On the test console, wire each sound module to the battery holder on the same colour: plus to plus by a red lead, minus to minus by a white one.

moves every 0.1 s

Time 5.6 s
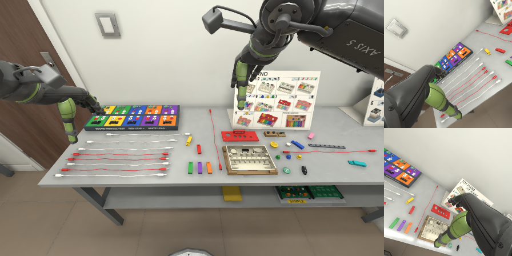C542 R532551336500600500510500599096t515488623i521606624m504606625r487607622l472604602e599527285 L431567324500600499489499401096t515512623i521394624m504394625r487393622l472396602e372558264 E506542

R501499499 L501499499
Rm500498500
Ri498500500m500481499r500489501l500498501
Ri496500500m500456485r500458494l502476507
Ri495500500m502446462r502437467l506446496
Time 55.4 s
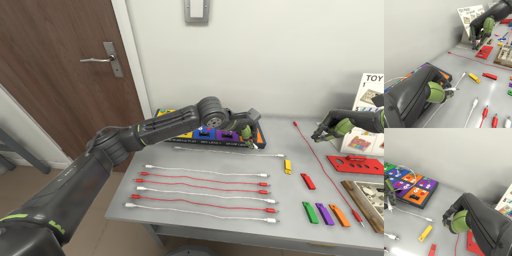C542 R600584329463593505513500599000t514537623i519549625m506544568r490541561l478540555e634558230 L553596331541588478433513427000t514462625i516442626m507456563r490458557l478459552e444580313 E506542

L469490522522520508500
L469491522522520508500i501509497
L469491523522521508500
L469491522522521508500
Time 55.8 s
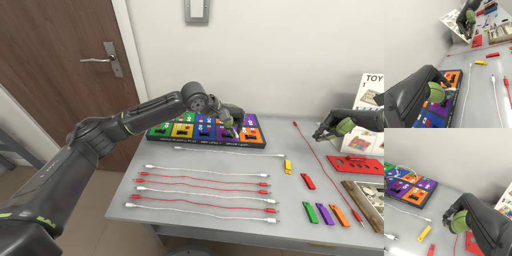C542 R601584329463593505513500599000t514537623i519549625m506544568r490541561l478540555e634558230 L540593342526596498413523457000t514462625i516441626m507456564r490458557l478459552e435573314 E506542

L468491522522520508500
L468492522522520508500
L469492522522521509500
L469492522522521509500
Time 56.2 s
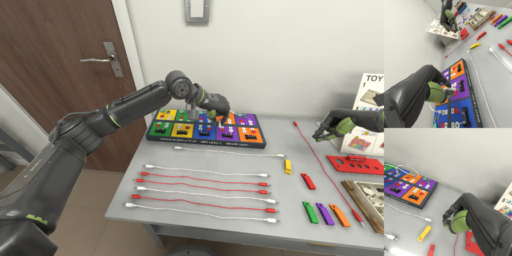C542 R601584329463593505513500599000t514537623i519549625m506544568r490541561l478540555e635558230 L526590353518596523402520492000t514462625i516441626m507456564r490458557l478459552e427569313 E506542

R499499499 L468493522522521508500
Ri499502500 L467494522522520508500e484494496
L470502520520518508500e486497496
Ri500502500 L475512517517515506500
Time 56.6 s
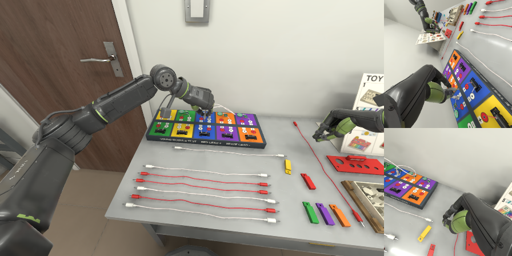C542 R601584329463593505513500599000t514537623i518549625m506544568r490541561l478540555e635558230 L514590363517587546403507524000t514462625i516441626m507456564r490458557l478459552e421567311 E506542

Ri500502500 L484522511511511504500
Ri500502500 L492527505505505502500
Ri500502500 L498522500
Ri500502500
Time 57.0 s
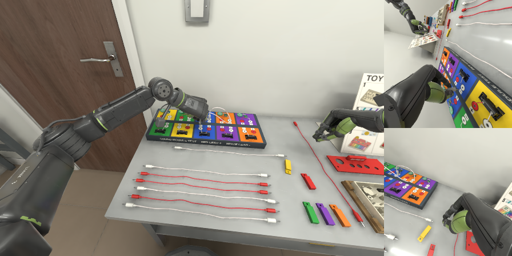C542 R601584329463593505513500599000t514537623i518549625m506544568r490541561l478540555e635558230 L511599365519584551405502531000t514462625i516441626m507456564r490458557l478459552e419572309 E506542

Ri500502500
Ri500502500 L499499499
Ri500502500
Ri500502500 L499502499502500498500
Ri500502500 L498505498505500494500
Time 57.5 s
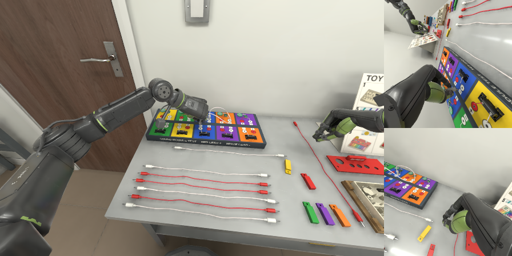C542 R601584329463593505513500599000t514537623i518549625m506544568r490541561l478540555e634558230 L511600365519583552405503531000t514462625i516441626m507456564r490458557l478459552e418573309 E506542

Ri500502500 L498507498507500491500
Ri500502500 L498507498507500492500
Ri500502500 L498504499505500495500
Ri500502500 L499502499502500497500
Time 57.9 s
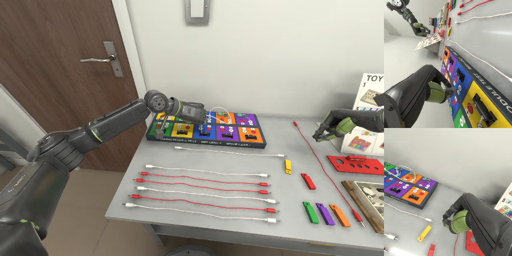C542 R601584329463593505513500599000t514537623i519549625m506544568r490541561l478540555e635558230 L511603365528576559406510531000t514462625i516441626m507456564r490458557l478459552e414579305 E506542

Ri500502500 L499501499
Ri500502500 L499502499
Ri500502500 L499502499
Ri500502500 L499502499
